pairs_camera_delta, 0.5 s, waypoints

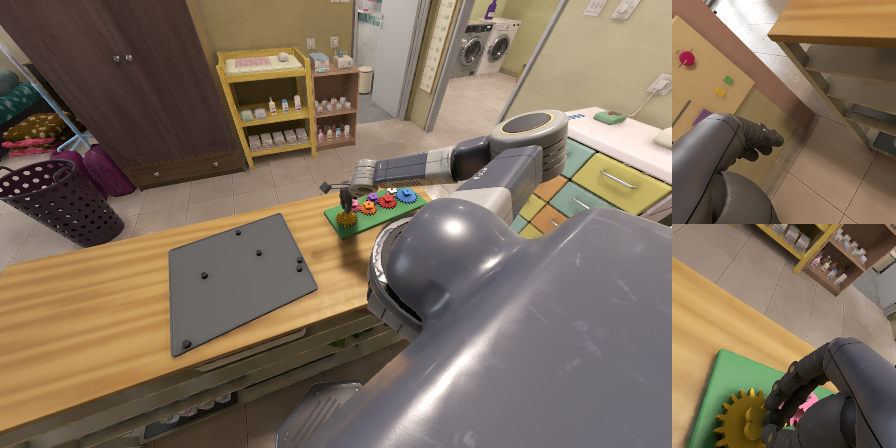R 38 -58 781, 0 67 74, -21 -73 66, 11, tips 16 32 125, 24 57 126, 7 59 125, -10 43 56, -22 42 51. L -495 512 272, 0 67 74, 98 13 -12, 96, tips 15 12 123, 21 -106 124, 4 -106 125, -13 -107 122, -28 -104 102. Base. Head -50 48. Camera 1421, 0 -67 -74

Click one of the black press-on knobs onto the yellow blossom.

R: position x=+1 y=+1 z=+5 grip=-11 thumb thumb_x=+1 thumb_y=+9 thumb_z=-2 index index_x=-1 index_y=-5 index_z=-2 middle middle_x=+0 middle_y=-3 middle_z=-1 ring ring_x=+0 ring_y=-1 ring_z=+0 little little_x=+1 little_y=+0 little_z=+0 | L: position x=+0 y=+0 z=+0 | base forward=+0 left=+0 turn_left=+0.0
